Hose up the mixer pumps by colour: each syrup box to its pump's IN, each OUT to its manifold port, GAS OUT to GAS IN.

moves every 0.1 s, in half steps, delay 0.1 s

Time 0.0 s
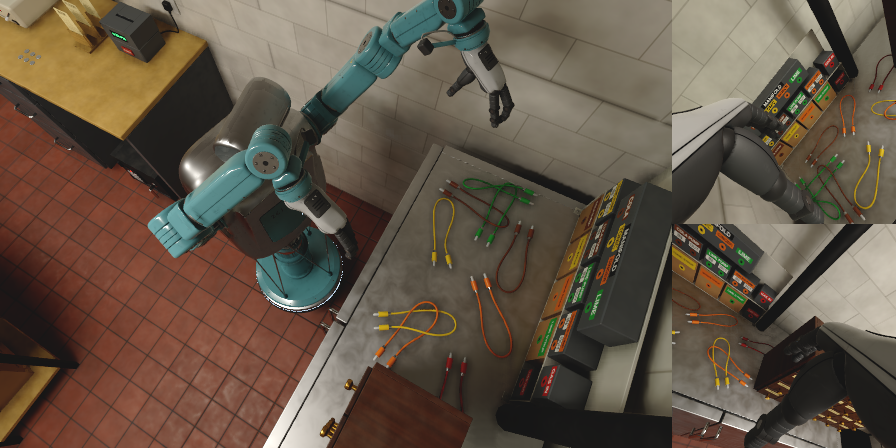C567 R485684323500600500573500431096t515488623i521606624m504606625e411680325 L562676390500600500427500569096t515512623i521394624m504394625e515683438

hold
R500496500 L500496500e504498498
R499484502e506492495 L499484502e509494494
R499470502e510482493 L498470503e512482491
R499458502e511470496 L499458502e503468482
R499448502e512464504 L500446500e485454461
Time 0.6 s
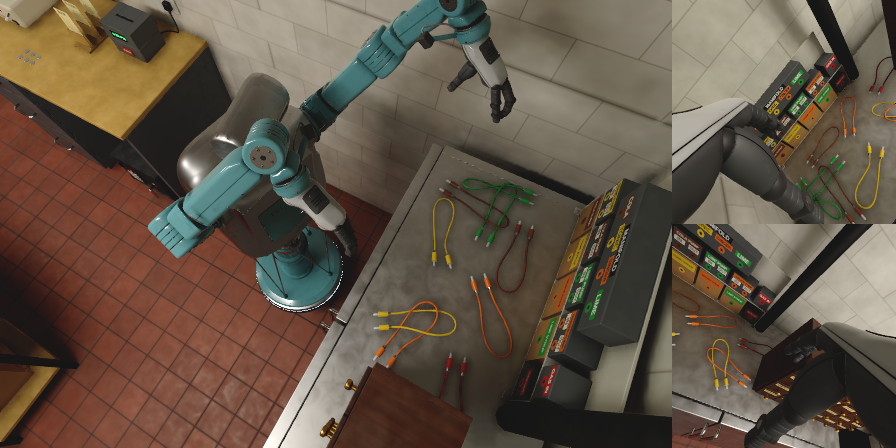C567 R485678324500600500573500431096t515488623i521606624m504606625e413676324 L562670390500600500427500568096t515512623i521394624m504394625e516680435

R498446499e511460506 L498444499e469446449
R500450497e508460506 L500450497e470448460
R501454498e505460504 L501454498e480450480
R502456501e502460501 L503456500e494456495
R502454501e503460502 L502454501e492454497
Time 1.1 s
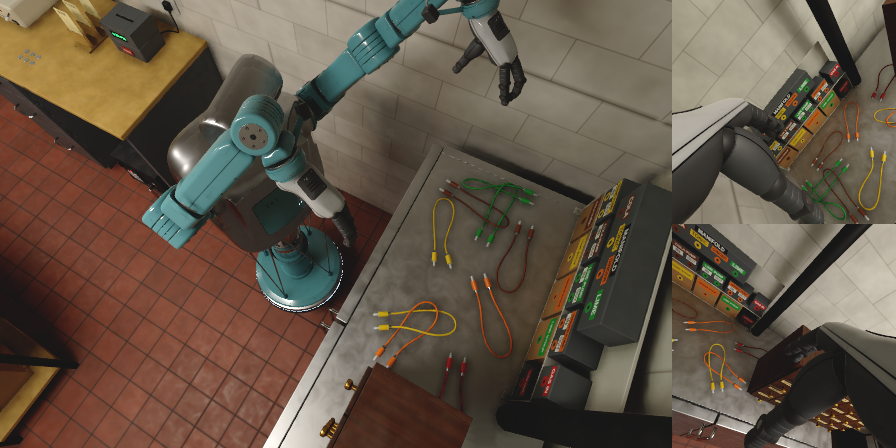C567 R485664324500600500573500431096t515488623i521606624m504606625e415664326 L561656390500600500427500569096t515512623i521394624m504394625e510666427

R500456500e503460500 L503454500e492454497
R501456498e503458502 L501452498e494456498
R501456498e503460500 L502454497e497456500
R501462498e500462493 L502462497e506460505
R501476498e498472489 L504474498e525478517
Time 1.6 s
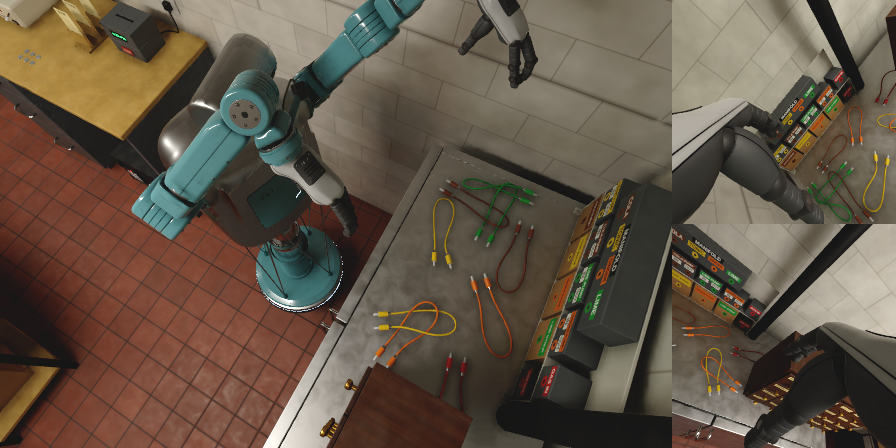C567 R485652323500600500573500431096t515488623i521606624m504606625e416653325 L562645390500600500427500569096t515512623i521394624m504394625e509654427

Re500488490 Le522496507
hold
hold
hold
hold
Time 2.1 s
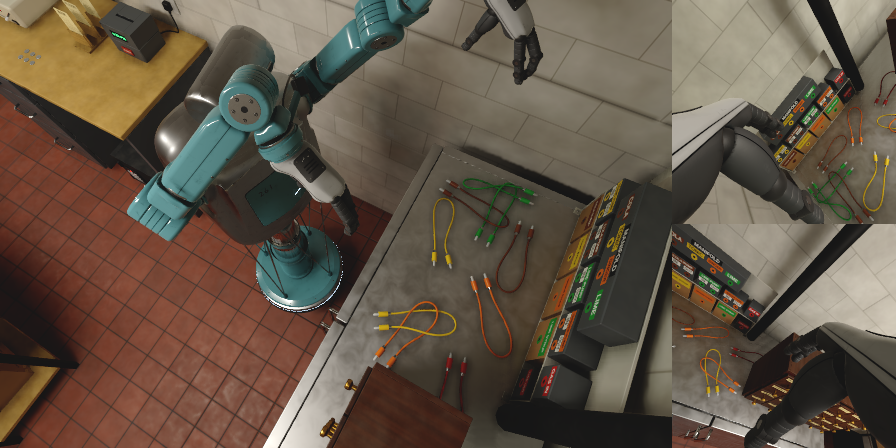C567 R485651323500600500573500431096t515488623i521606624m504606625e416652324 L562643390500600500427500568096t515512623i521394624m504394625e512653428

hold
B500499503
B500498508
B500497514
B499496519
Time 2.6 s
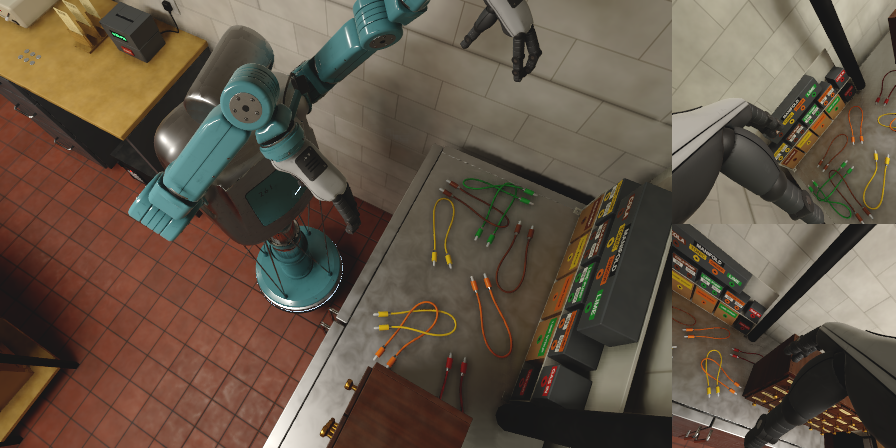C567 R486651324500600500574500433096t515488623i521606624m504606625e417652324 L562643392500600500426500567096t515512623i521394624m504394625e512653429

B499494525
B499493531
B500492536
B500491541
B499489546
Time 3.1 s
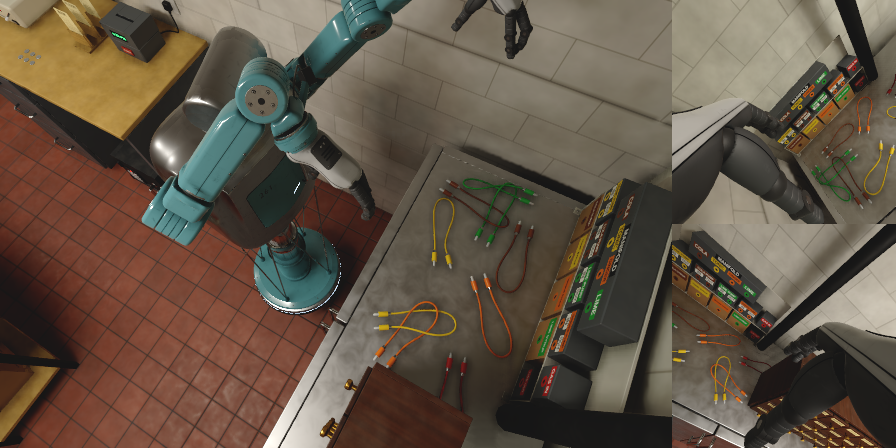C567 R493651330500600500582500443096t515488623i521606624m504606625e425652320 L559643407500600500418500557096t515512623i521394624m504394625e504653438

B499488550
B499487555
B499487559
B499486563
R502500501 B499484567
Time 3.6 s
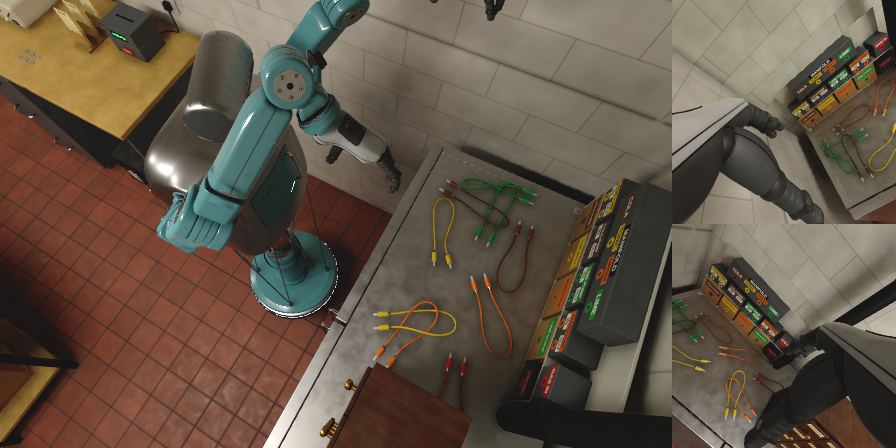C567 R503651341500600500592500462096t515488623i521606624m504606625e438652318 L551643431500600500408500538096t515512623i521394624m504394625e490653449

B500483570
B500483573
B499483576
B499482578
B499482580
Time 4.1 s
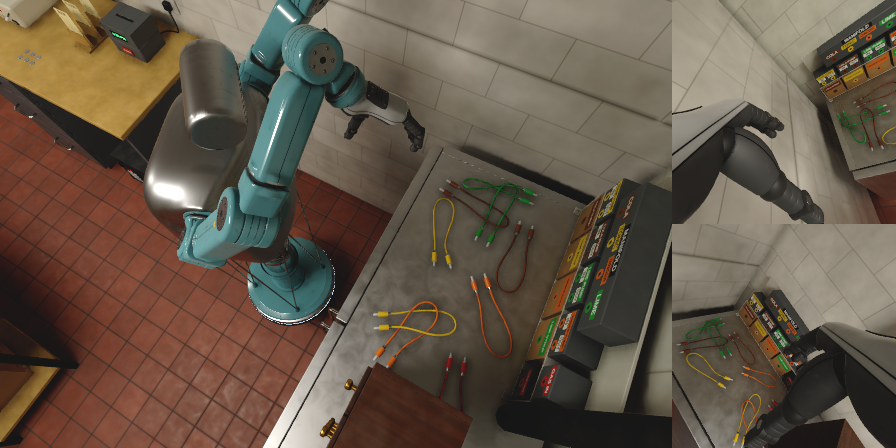C567 R511651359500600500599500490096t515488623i521606624m504606625e456652318 L532643459500600500401500510096t515512623i521394624m504394625e469653459

B499481582
B499481583
B500481584
B500481584
B499480584
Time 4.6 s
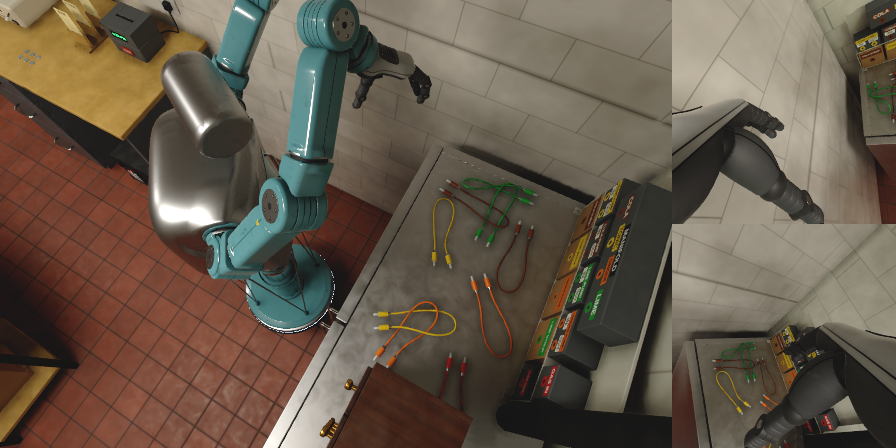C567 R514651379500600500598500518096t515488623i521606624m504606625e471652323 L506643480500600500402500482096t515512623i521394624m504394625e448653463

B499480584
B499481583
B500481582
B500482581
B499482579
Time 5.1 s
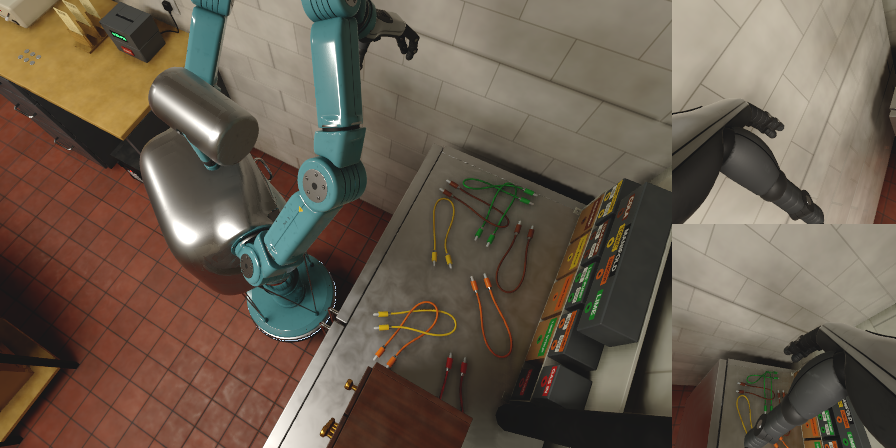C567 R511651403500600500586500551096t515488623i521606624m504606625e491652337 L467643495500600500414500449096t515512623i521394624m504394625e417653458

B499482577
B499483574
B499484571
B499484568
B500485564
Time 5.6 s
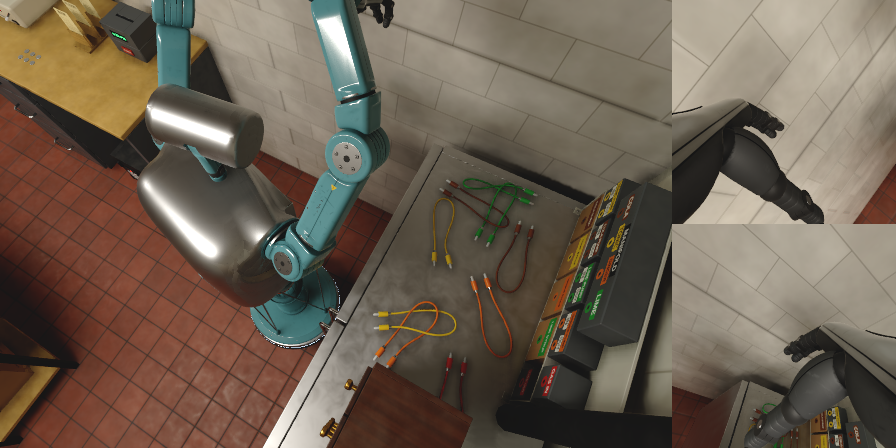C567 R501651421500600500568500573096t515488623i521606624m504606625e501652352 L434643497500600500432500427096t515512623i521394624m504394625e396653447

B500486560
B499487557
B499488553
B499489547
B499491542
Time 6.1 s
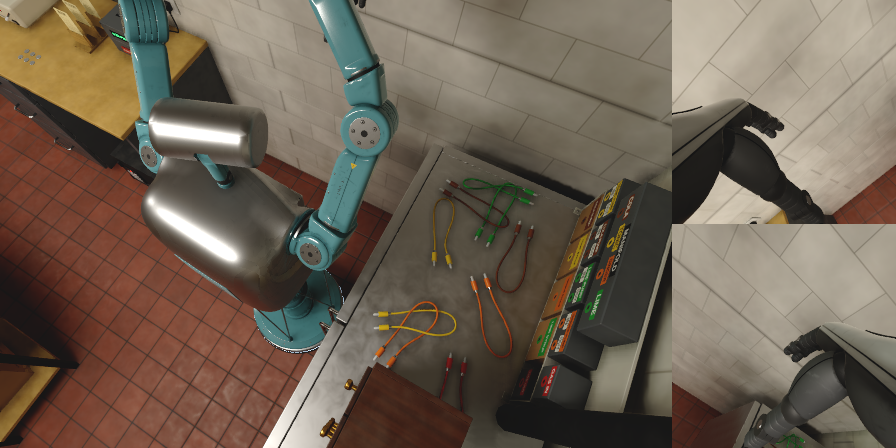C567 R492651432500600500551500586096t515488623i521606624m504606625e506652364 L410643492500600500449500414096t515512623i521394624m504394625e383653435

B499492537
B500492532
B500493527
B499495522
B499497516
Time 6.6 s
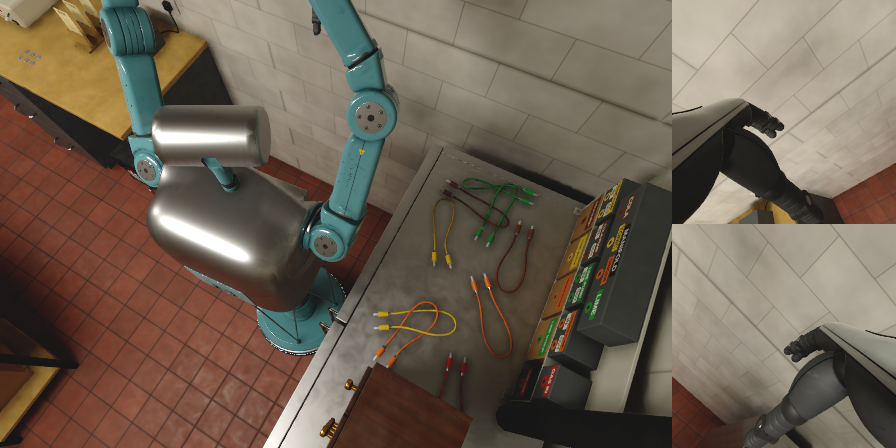C567 R486651437500600500541500591096t515488623i521606624m504606625e507652371 L397643487500600500459500409096t515512623i521394624m504394625e377653428

B500498510
B500499505
hold
hold
hold
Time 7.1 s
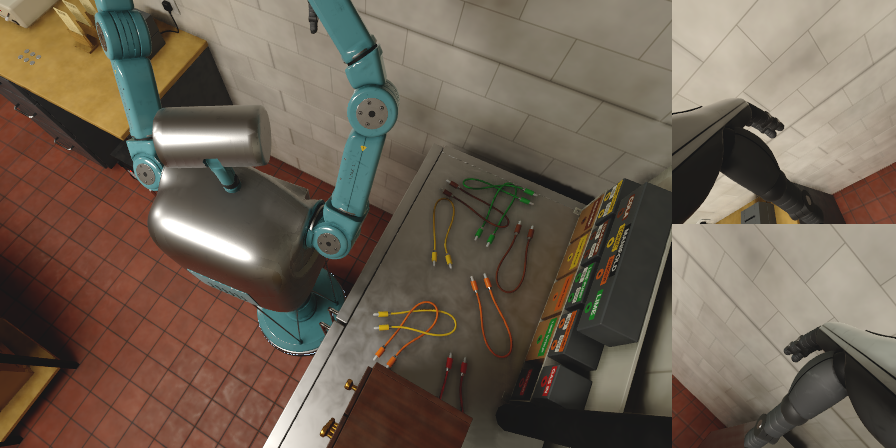C567 R484651438500600500539500592096t515488623i521606624m504606625e507652373 L395643486500600500461500408096t515512623i521394624m504394625e376653426

hold
hold
hold
hold
L502502501
L505508504499500504500
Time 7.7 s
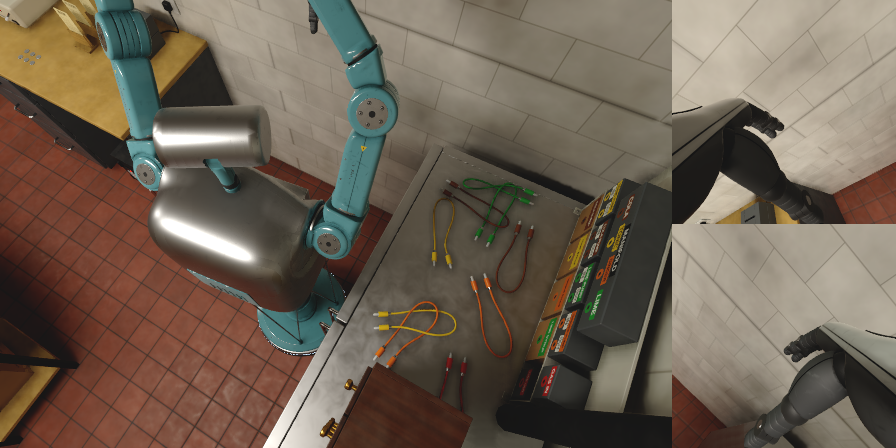C567 R484651438500600500539500592096t515488623i521606624m504606625e507652372 L395643486500600500461500408096t515512623i521394624m504394625e376654427

L510520510496502512500
L518532519496504519500
L526544522493504525500
L529558527491504531500
L533570530489506537500
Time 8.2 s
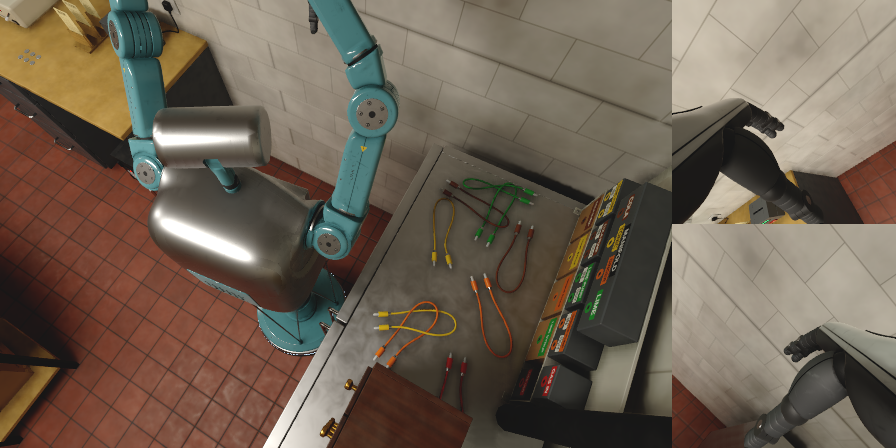C567 R484651437500600500539500592096t515488623i521606624m504606625e507652372 L399653491481598495460487409096t515512623i521394624m504394625e383657430

L534580531486510545500
L537590531483512550500
L542598527482514554500
L543604525479518557500
L541612521476522562500
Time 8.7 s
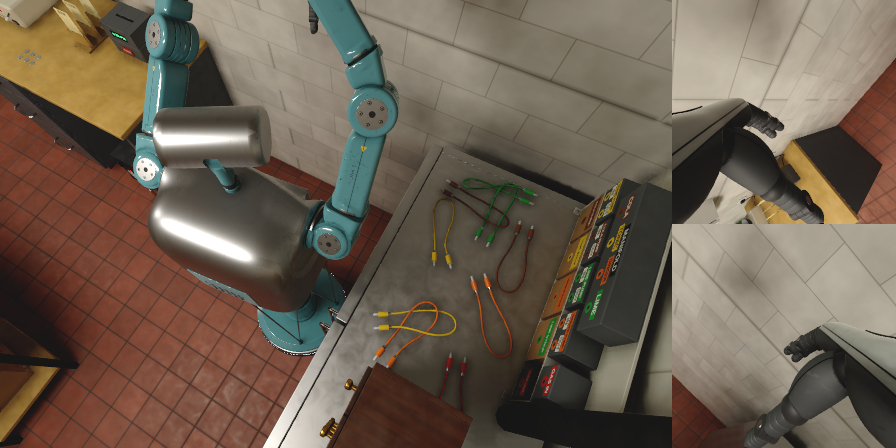C567 R484651437500600500539500592096t515488623i521606624m504606625e507652372 L408677498437577487463455419096t515512623i521394624m504394625e400669437

L541618516473524565500
L543628510468526566500
L540638503462528564500
L534652498455530556500
L520668493446528545500
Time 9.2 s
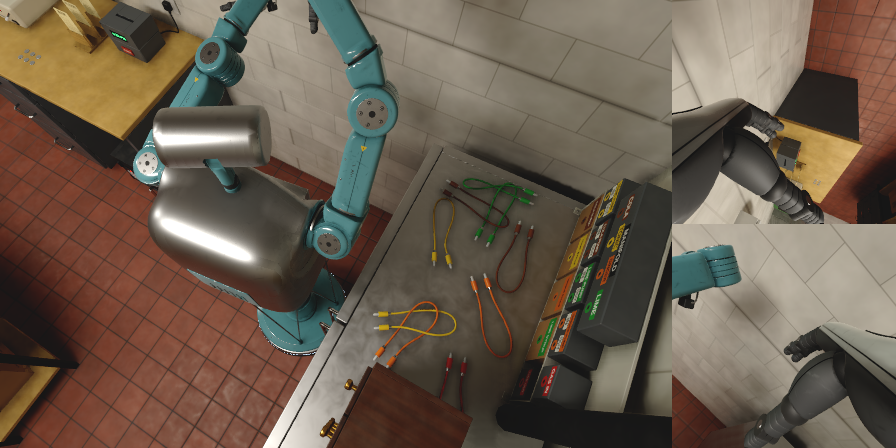C567 R484651437500600500539500592096t515488623i521606624m504606625e507652373 L417710500403524491484417447096t515512623i521394624m504394625e419694439

L501686486437524530500
L479700474430518517500e503618512
L456710462421510505500e481620516
L433712449415504496500e463620512
L417710434414502488500e457622507
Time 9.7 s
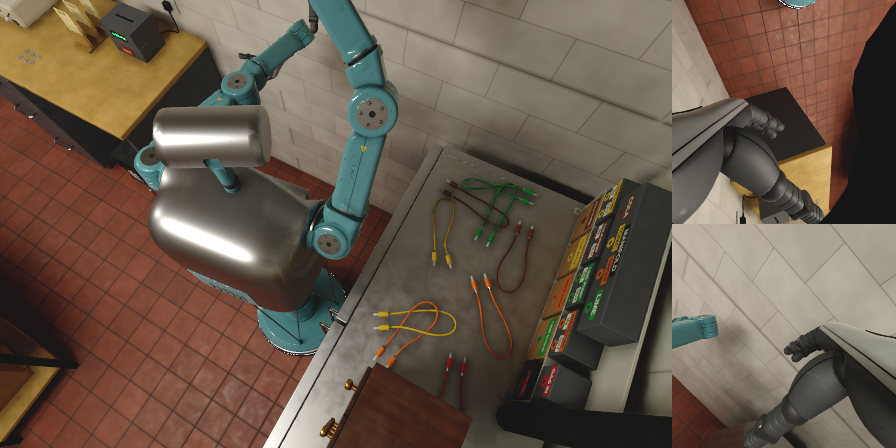C567 R484651438500600500539500592096t515488623i521606624m504606625e507652373 L409763492400506498494401514096t515512623i521394624m504394625e419725442

L403704419416498482500e451614498
L398698406427492480500e444608488
L404698392448488483500e446606479
L417694387476484489500e448600466
L436694379502480497500e450594457
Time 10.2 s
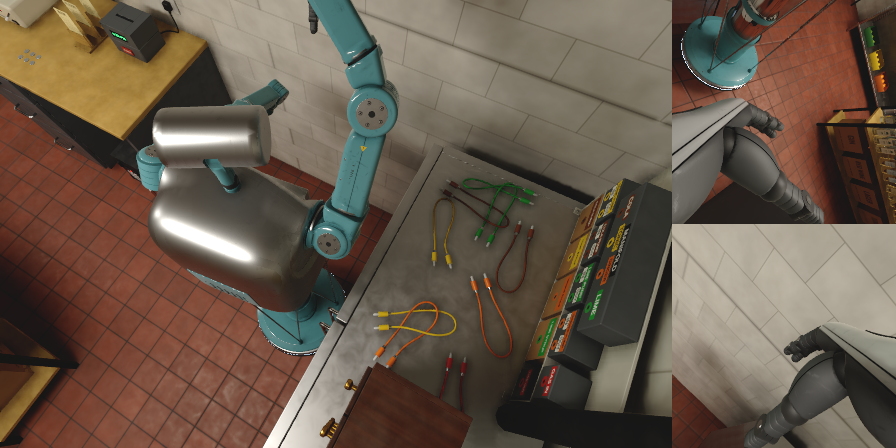C567 R484651438500600500539500592096t515488623i521606624m504606625e507652372 L384817466402515485479425562096t515512623i521394624m504394625e405754438

L456692376526474502500e454586448
L478682380543468503500e458576443
L495664388550462503500e462566441
L504646398552458501500e465556443
L510630407550456500500e467546445
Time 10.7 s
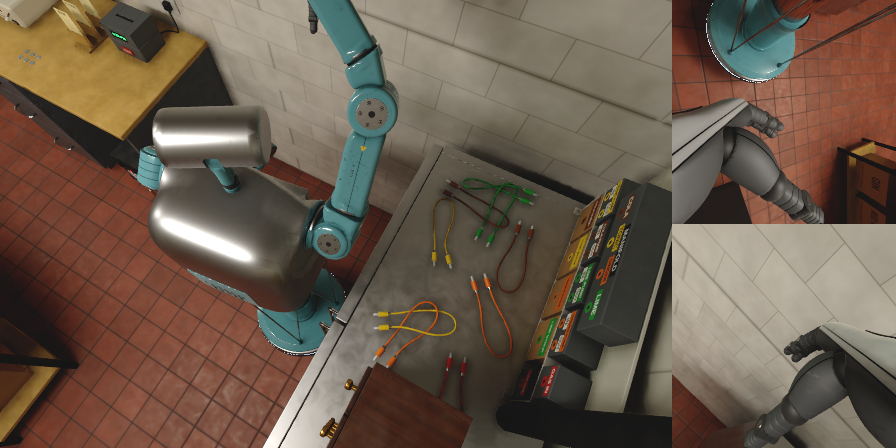C567 R484651438500600500539500592096t515488623i521606624m504606625e507652373 L378863434410521463468408524096t515512623i521394624m504394625e394774423

L514614412547452498500e465542443
L514602418544450495500e464536445
L511590426541450496500e465532446
L511578433536452495500e466528449
L511566438532452494500e467524450
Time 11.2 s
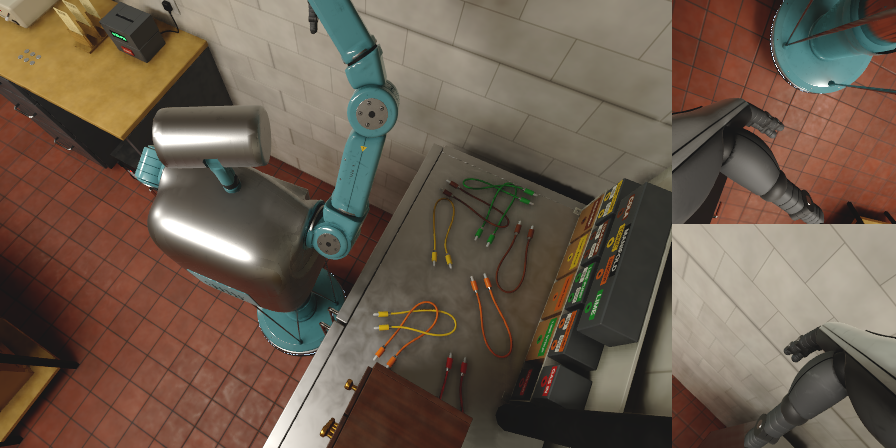C567 R484651438500600500539500592096t515488623i521606624m504606625e507652372 L382889411433542439467409473096t515512623i521394624m504394625e386783409

L510556447528454496500e469520451
L507548455525456497500e471518455
L505540461524460495500e475514461
L503530467519466494500e477508465
L502524474515472496500e480508470
